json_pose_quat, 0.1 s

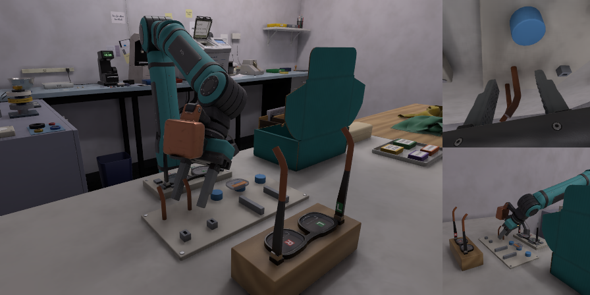R 535 -108 34, 36 -49 -79, 81 59 0, 50. Camera 1012 -262 304, -86 40 -32, 43 91 0
{"arm": {"position": [0.535, -0.108, 0.034], "rotation": [0.287, 0.428, 0.844, -0.145], "gripper": 0.050}}

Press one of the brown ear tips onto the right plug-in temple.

{"arm": {"position": [0.535, -0.109, 0.031]}}
